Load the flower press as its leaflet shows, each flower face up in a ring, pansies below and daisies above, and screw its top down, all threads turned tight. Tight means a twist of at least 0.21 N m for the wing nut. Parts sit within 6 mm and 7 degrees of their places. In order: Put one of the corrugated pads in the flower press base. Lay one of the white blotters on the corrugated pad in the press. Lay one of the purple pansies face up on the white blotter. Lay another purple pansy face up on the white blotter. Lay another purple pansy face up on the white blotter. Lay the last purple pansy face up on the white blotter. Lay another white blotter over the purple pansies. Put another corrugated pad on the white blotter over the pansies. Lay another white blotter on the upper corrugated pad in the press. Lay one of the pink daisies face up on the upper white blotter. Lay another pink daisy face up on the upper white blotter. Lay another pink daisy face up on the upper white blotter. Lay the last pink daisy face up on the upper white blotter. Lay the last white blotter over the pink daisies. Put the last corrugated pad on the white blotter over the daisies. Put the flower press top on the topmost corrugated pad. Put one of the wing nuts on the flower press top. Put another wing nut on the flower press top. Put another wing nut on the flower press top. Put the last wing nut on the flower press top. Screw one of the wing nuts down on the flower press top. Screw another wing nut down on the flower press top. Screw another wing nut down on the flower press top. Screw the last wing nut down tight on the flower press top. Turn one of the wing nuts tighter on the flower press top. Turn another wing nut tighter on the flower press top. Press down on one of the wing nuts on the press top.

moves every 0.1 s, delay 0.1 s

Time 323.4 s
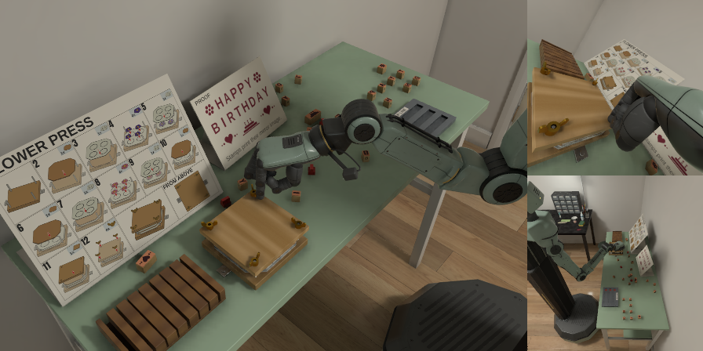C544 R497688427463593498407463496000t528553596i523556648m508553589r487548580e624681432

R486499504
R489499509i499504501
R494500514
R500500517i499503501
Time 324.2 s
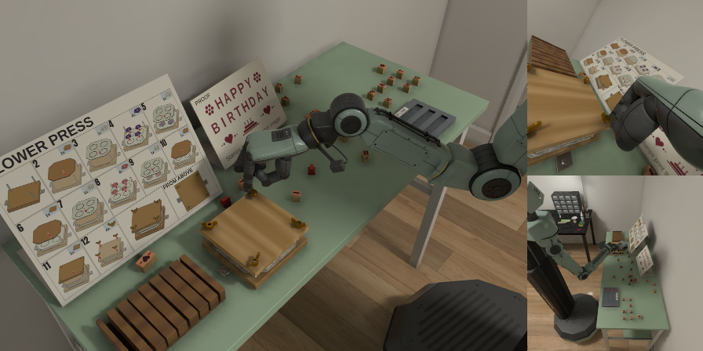C544 R493688433463593498407463496000t528553596i522561650m508553589r487548580e620680434

R515501497i500497499
R512500491i500497499
R506500486i500497499
R499500484i500497499
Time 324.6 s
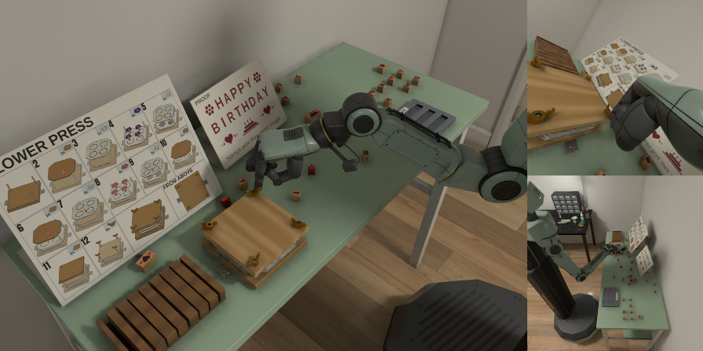C544 R499688432463593498407463496000t528553596i523561650m508553589r487548580e626682433

R493500485i500497499
R488500486
R485500491i500499500
R484499498
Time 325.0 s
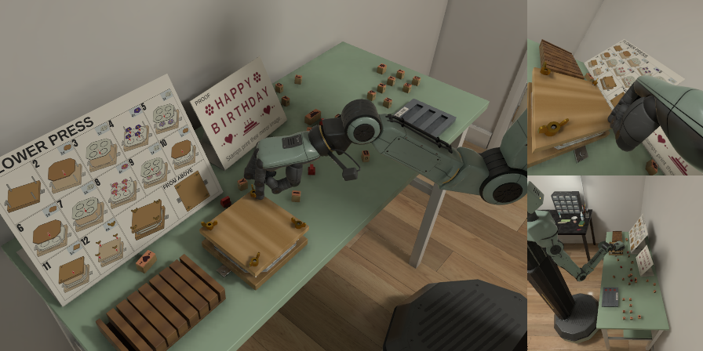C544 R496688426463593498407463496000t528553596i524555648m508553589r487548580e623681432

R486499505i499503501
R489499510i499504501
R495500514
R500500517i499503501
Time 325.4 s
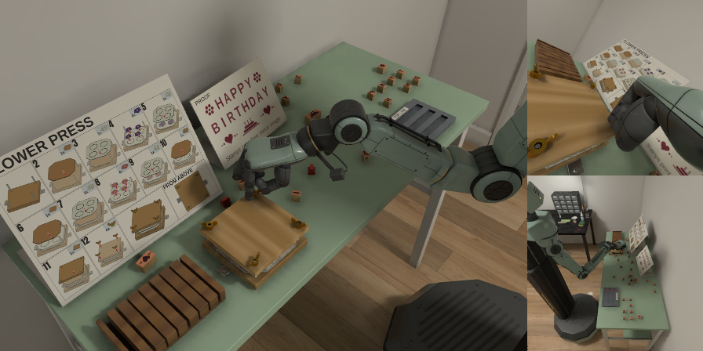C544 R491688428463593498407463496000t528552597i523556648m508553589r487548580e619680433

R506500516i499503501
R512500514
R515500509
R516500503i500497499
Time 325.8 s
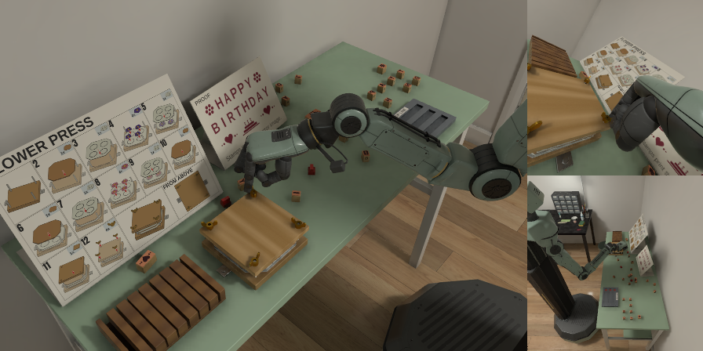C544 R493688433463593498407463496000t528553596i522561650m508553589r487548580e621680434

R514500496
R511500491
R506500486
R499500484i500496499
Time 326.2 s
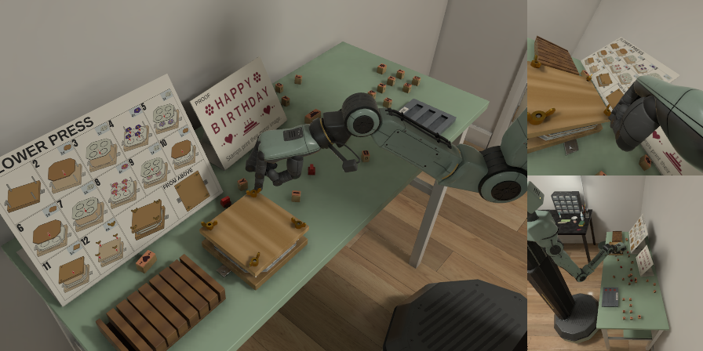C544 R498688433463593498407463496000t528553596i523561650m508553589r487548580e626682433

R493500485i501496499
R488500487i500497499
R484499492
R484499498
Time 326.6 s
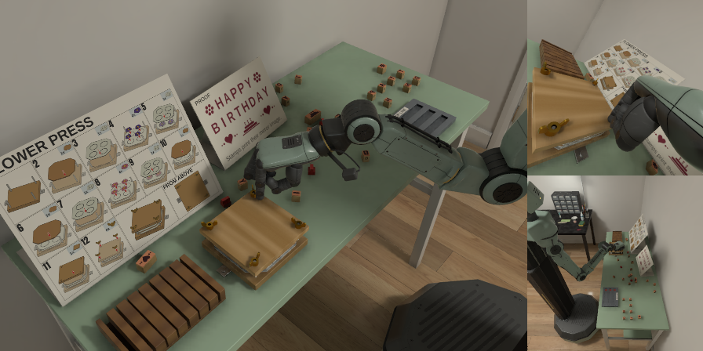C544 R496688427463593498407463496000t528553596i524555648m508553589r487548580e624681432

R486499505i499503501
R490500511i499504501
R496500514
R501500517i499503501
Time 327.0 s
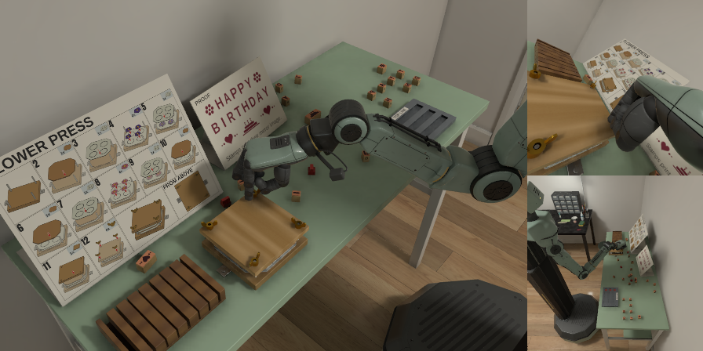C544 R491688428463593498407463496000t528553596i523556648m508553589r487548580e619680432

R507500517i499503501
R512500514
R515500508i500499500
R516500502
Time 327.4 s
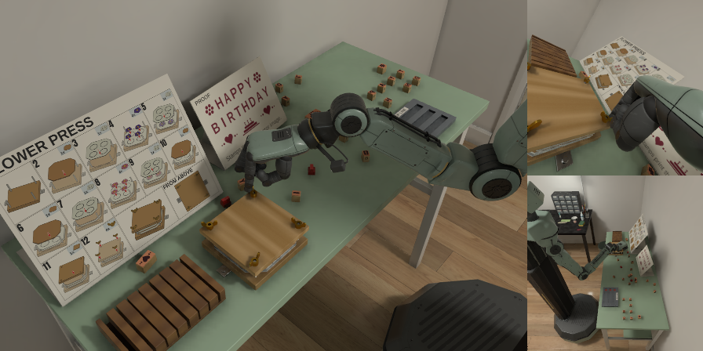C544 R494688434463593498407463496000t528553596i522562650m508553589r487548580e622681434

R514500495
R510500490
R505500486
R499500484
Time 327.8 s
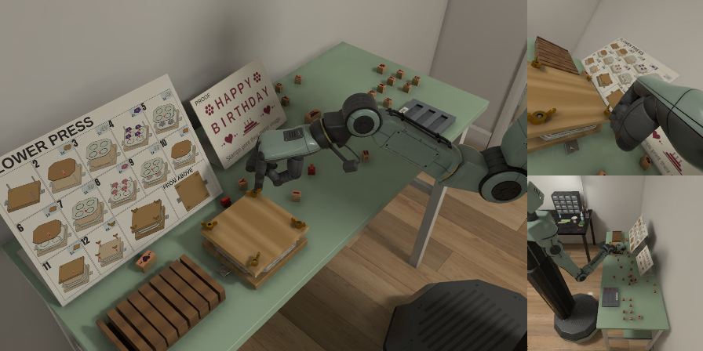C544 R498688433463593498407463496000t528553596i522562650m508553589r487548580e626682433

R492500484i501496499
R487500487i501496499
R484500492
R485500498i499501500
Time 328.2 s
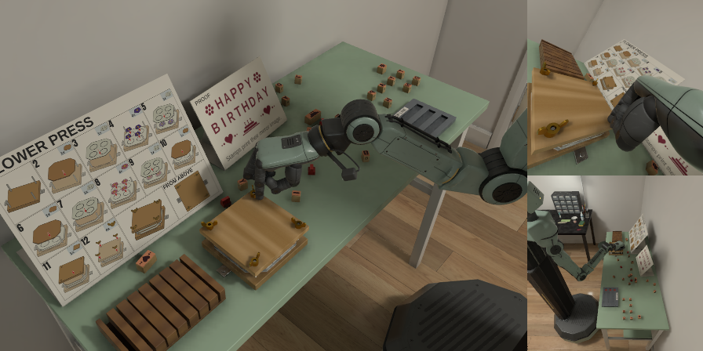C544 R496688427463593498407463496000t528553596i524555648m508553589r487548580e624681432

R490499500
Ri499506502
hold
Ri499506502
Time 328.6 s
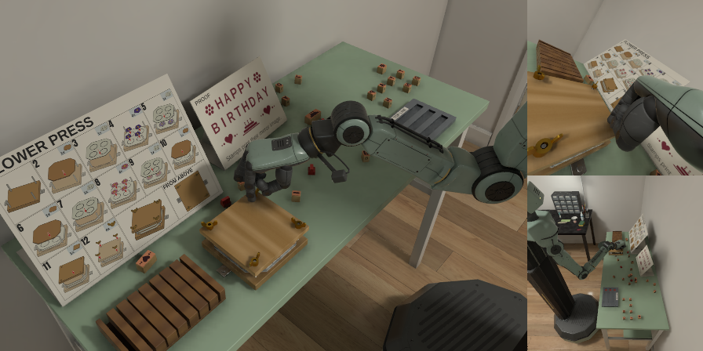C544 R492688426463593498407463496000t528553596i524553647m508553589r487548580e620680432

R499500502
R496500506i499505501
R494500511i499506502
R496500514i498507502
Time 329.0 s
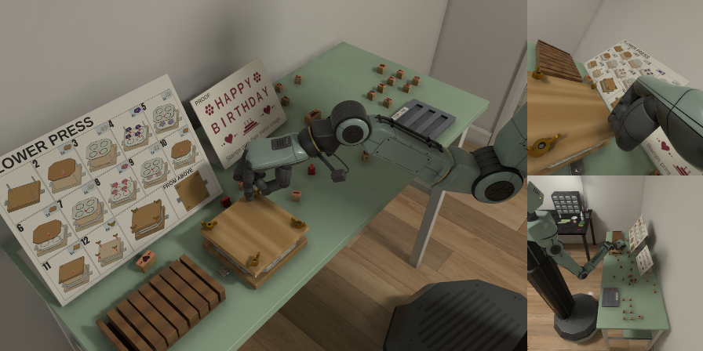C544 R491688427463593498407463496000t528553596i524555648m508553589r487548580e620680432

R501500517i498507502
R508500515i500498499
R512500512i501493498
R515500506i502489497
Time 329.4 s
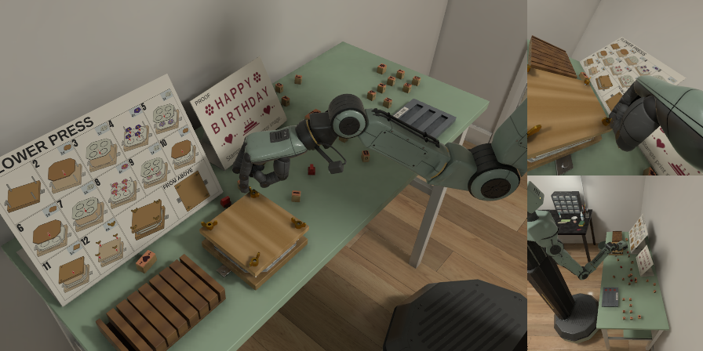C544 R492688433463593498407463496000t528553596i522563650m508553589r487548580e621680434

R515500501i502490497
R513500495i502490496
R510501490i501493497
R504500485i501494497
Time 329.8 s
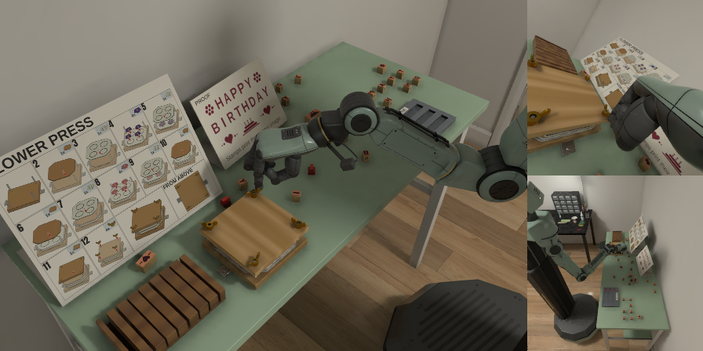C544 R498688433463593498407463496000t528553596i524552647m508553589r487548580e626682433

R497500484i500499500
R491500487i499504502
R488500489i499507503
R486499495
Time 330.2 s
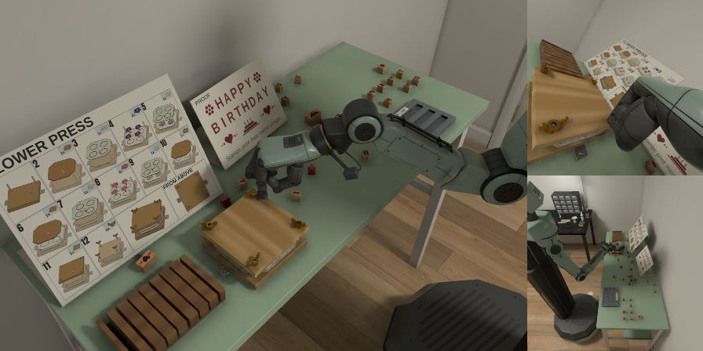C544 R497688427463593498407463496000t528553596i524551646m508553589r487548580e625682432

R486500499i499504502
R491499501
hold
hold
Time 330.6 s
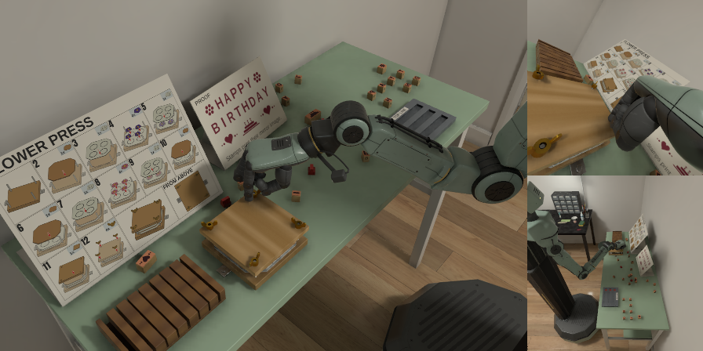C544 R492688426463593498407463496000t528553596i523558649m508553589r487548580e620680432

hold
R500500500
R498500502
R497500504
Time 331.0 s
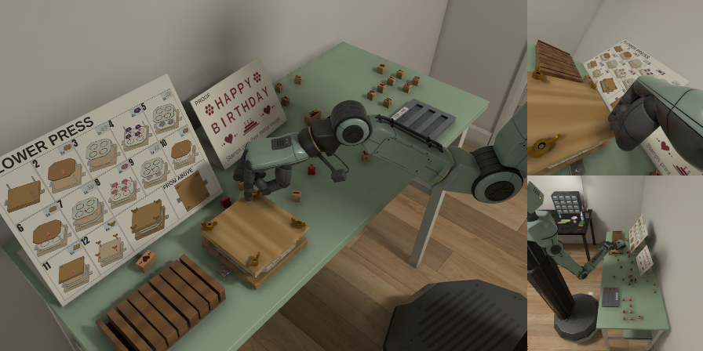C544 R492688426463593498407463496000t528553596i523558649m508553589r487548580e620680432

R497500505
R498500506i500499500
R499500507i500501500
R499500507i500501500
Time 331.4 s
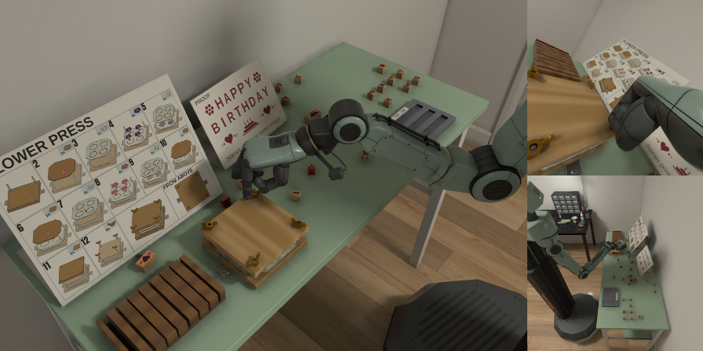C544 R491688428463593498407463496000t528553596i523557649m508553589r487548580e619680432

R500500507
R501500507i499502501
R502500507
R503500507i499502501
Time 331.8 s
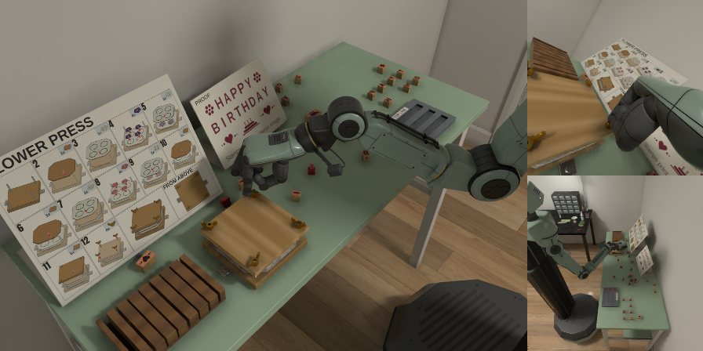C544 R490688430463593498407463496000t528553596i523557649m508553589r487548580e619680433

R504500506i500501500
R504500506
R505500505
R505500505i500497499
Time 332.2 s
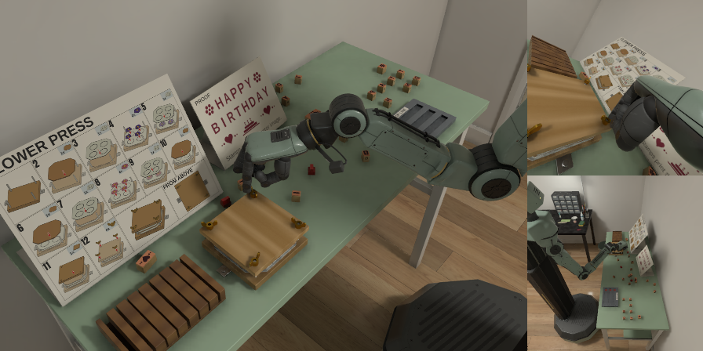C544 R492688433463593498407463496000t528553596i523561650m508553589r487548580e620680434

R505500504
R506500503i501496499
R507500502i501495499
R506500501
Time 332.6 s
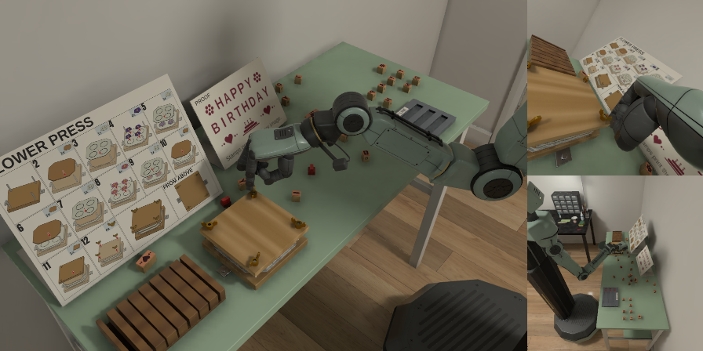C544 R494688434463593498407463496000t528553596i523561650m508553589r487548580e621680434

R506500500i500496499
R506500499i500496498
R506500498i500496499
R506500497i501495498
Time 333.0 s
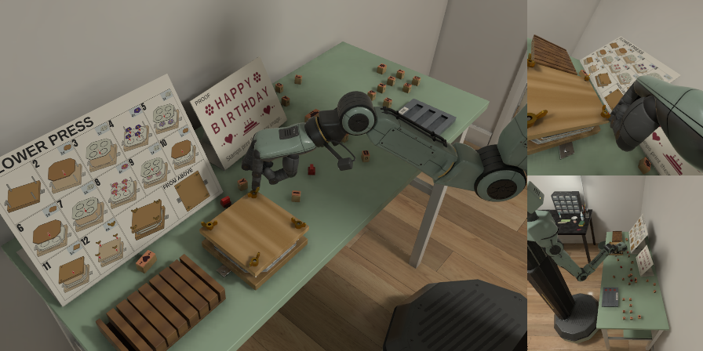C544 R496688434463593498407463496000t528553596i523559649m508553589r487548580e623681434

R505500496
R505500496i501495498
R503499495
R502499494i500497499
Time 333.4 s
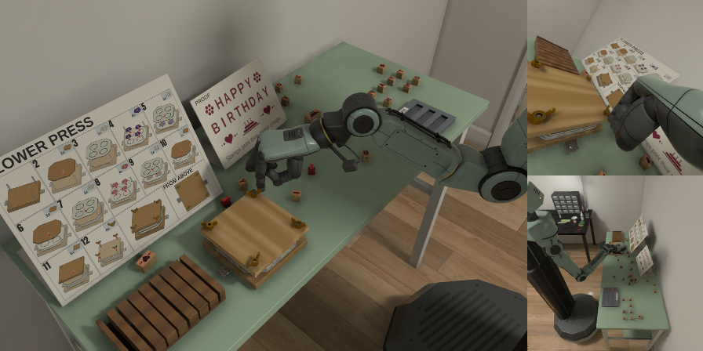C544 R498688433463593498407463496000t528553596i524554648m508553589r487548580e626682433

R501500493
R500500493
R499500494i500501500
R498500495i500501500
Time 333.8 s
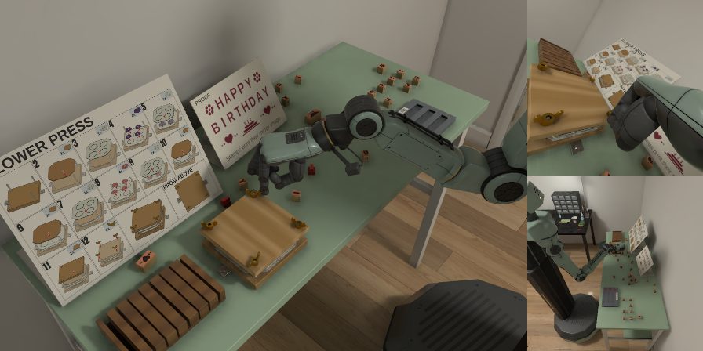C544 R499688430463593498407463496000t528553596i524552647m508553589r487548580e626682433

R497500494i499502501
R497500494
R496500495
R495499496i499503500
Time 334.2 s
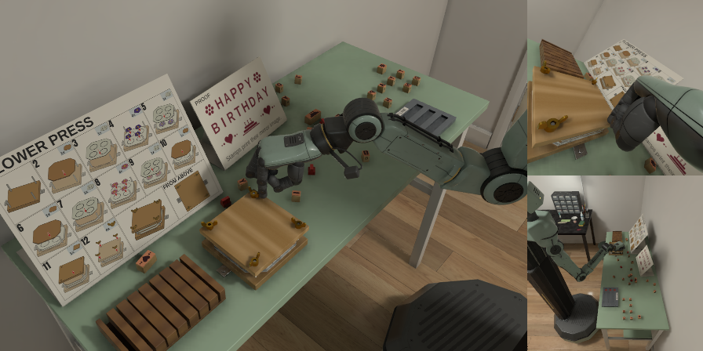C544 R498688428463593498407463496000t528553596i524554648m508553589r487548580e625682432

R495499496i499503500
R495499497i499503500
R495500498
R494500498
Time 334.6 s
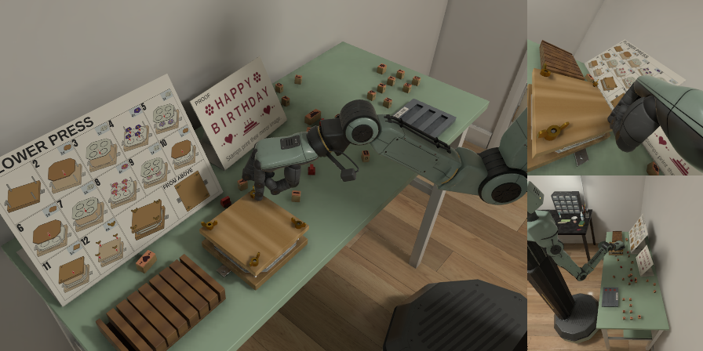C544 R496688427463593498407463496000t528552597i524555648m508553589r487548580e624681432

R494500498i499503501
R493500499i499504501
R493500500
R493500501i499505501
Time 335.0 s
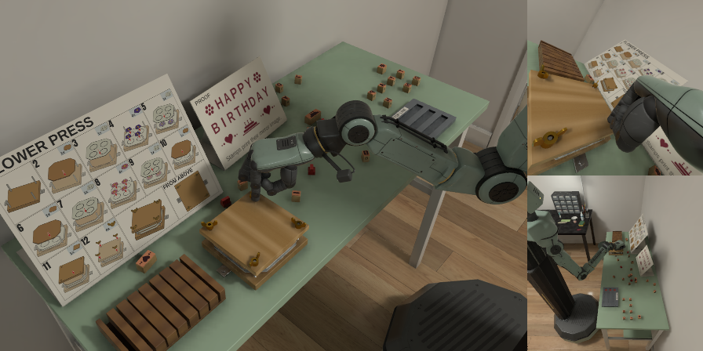C544 R494688426463593498407463496000t527552597i524554648m508553589r487548580e622681432

R493500503
R494500505i499505501
R495500506i499506501
R496500507
